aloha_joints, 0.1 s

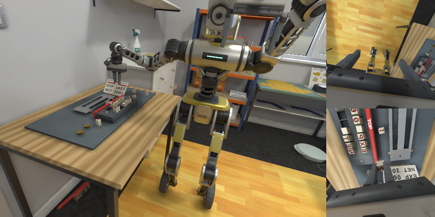R joints -54 36 80 118 -111 115 -34, 91 -553 145, -1 0 -100, 11 -99 0, 17. L joints 141 11 -121 63 141 -101 42, 458 83 464, 0 0 -100, 0 -100 0, 110. Torso joints 406. Base. Camera 1000 20 491, -87 -24 -43, -31 95 9
[2.469, 0.194, -2.107, 1.096, 2.469, -1.754, 0.739, 1.00, -0.937, 0.626, 1.405, 2.068, -1.940, 2.005, -0.601, 0.16, 0.406, 0.000, 0.000, 0.000]

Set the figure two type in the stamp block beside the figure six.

[2.468, 0.193, -2.107, 1.092, 2.469, -1.757, 0.738, 1.00, -0.913, 0.763, 1.276, 2.094, -1.895, 1.953, -0.352, 0.12, 0.405, 0.000, 0.000, 0.000]
